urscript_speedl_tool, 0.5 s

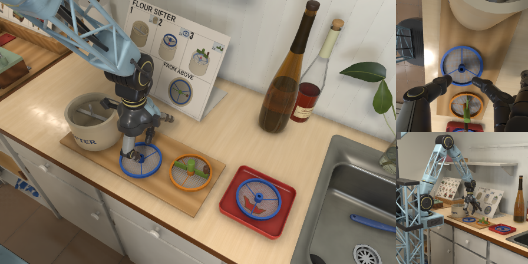R -131 684 520, 0 100 -1, 40 1 92, 44, tips 0 -34 176, 30 124 157, 0 33 178, -30 124 157. Camera 770, 3 76 65, 100 -4 0

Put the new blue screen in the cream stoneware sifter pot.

speedl(in_tool([0.016, -0.001, 0.018, 0.00, 0.00, 0.00]), a=5)
rq_move(182)
set_thumb([0.000, 0.000, 0.000])
set_index([0.000, 0.000, 0.000])
set_middle([0.000, 0.000, 0.000])
set_ring([0.000, 0.000, 0.000])
